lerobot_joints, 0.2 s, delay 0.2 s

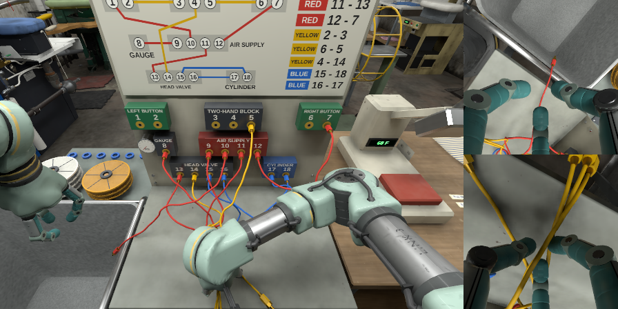R joints 72 6 -103 120 92 -115 69, 349 32 933, 24 -2 -97, 7 100 0, 17, tips 0 -15 147, 15 8 147, -16 9 147. L joints 88 70 -77 130 138 -131 -3, 373 359 1128, 5 13 -99, 34 93 14, 26, tips 0 21 146, 18 -10 146, -18 -11 146. Torso joints 490. Base. Head 0 40. Camera 111 3 1534, 76 0 -65, 0 -100 0
{"right_j1.pos": 71.7, "right_j2.pos": 6.1, "right_j3.pos": -103.3, "right_j4.pos": 119.7, "right_j5.pos": 92.2, "right_j6.pos": -114.8, "right_j7.pos": 68.7, "right_grip.pos": 12, "right_thumb_x.pos": 0.0, "right_thumb_y.pos": -14.5, "right_thumb_z.pos": 146.9, "right_index_x.pos": 14.9, "right_index_y.pos": 8.4, "right_index_z.pos": 146.9, "right_middle_x.pos": -15.7, "right_middle_y.pos": 9.0, "right_middle_z.pos": 146.6, "left_j1.pos": 88.1, "left_j2.pos": 69.7, "left_j3.pos": -76.9, "left_j4.pos": 129.5, "left_j5.pos": 137.8, "left_j6.pos": -131.1, "left_j7.pos": -3.2, "left_grip.pos": 19, "left_thumb_x.pos": 0.0, "left_thumb_y.pos": 21.3, "left_thumb_z.pos": 146.4, "left_index_x.pos": 18.2, "left_index_y.pos": -10.4, "left_index_z.pos": 146.3, "left_middle_x.pos": -18.4, "left_middle_y.pos": -10.8, "left_middle_z.pos": 146.3, "t1.pos": 489.7, "forward.pos": 0.0, "left.pos": 0.0, "turn_left.pos": 0.0, "pan.pos": 0.1, "tilt.pos": 40.3}

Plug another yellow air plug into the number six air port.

{"right_j1.pos": 71.7, "right_j2.pos": 6.1, "right_j3.pos": -103.3, "right_j4.pos": 119.7, "right_j5.pos": 92.2, "right_j6.pos": -114.8, "right_j7.pos": 68.7, "right_grip.pos": 0, "right_thumb_x.pos": 0.0, "right_thumb_y.pos": -4.8, "right_thumb_z.pos": 147.0, "right_index_x.pos": 7.0, "right_index_y.pos": 3.7, "right_index_z.pos": 147.0, "right_middle_x.pos": -8.3, "right_middle_y.pos": 5.4, "right_middle_z.pos": 146.7, "left_j1.pos": 88.1, "left_j2.pos": 69.7, "left_j3.pos": -76.9, "left_j4.pos": 129.5, "left_j5.pos": 137.8, "left_j6.pos": -131.1, "left_j7.pos": -3.2, "left_grip.pos": 19, "left_thumb_x.pos": 0.0, "left_thumb_y.pos": 21.0, "left_thumb_z.pos": 146.5, "left_index_x.pos": 18.5, "left_index_y.pos": -10.7, "left_index_z.pos": 146.4, "left_middle_x.pos": -18.3, "left_middle_y.pos": -10.7, "left_middle_z.pos": 146.1, "t1.pos": 489.7, "forward.pos": 0.1, "left.pos": 0.1, "turn_left.pos": 0.0, "pan.pos": 0.1, "tilt.pos": 40.3}
